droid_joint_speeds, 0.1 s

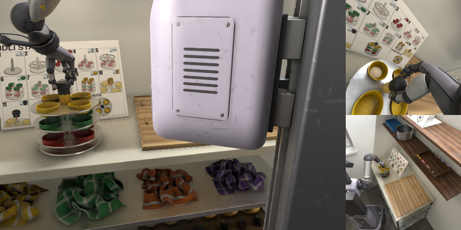R joints 141 4 5 96 127 61 -54, 509 -248 185, 0 0 -100, -2 -100 0, 49, tips 14 8 104, 20 70 105, 5 69 106, -9 35 49. Torso joints 796. Base. Camera -21 400 384, 28 -89 -35, -95 -30 0

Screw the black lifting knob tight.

[0.43, 0.27, -0.27, 0.72, -1.37, -1.34, -0.69, 0.33, 0.000, 0.000, 0.000, 0.000, 0.000, 0.000, 0.000, -0.010, 0.008, 0.000, -0.001, 0.014, 0.001, 0.000, 0.000, 0.00]
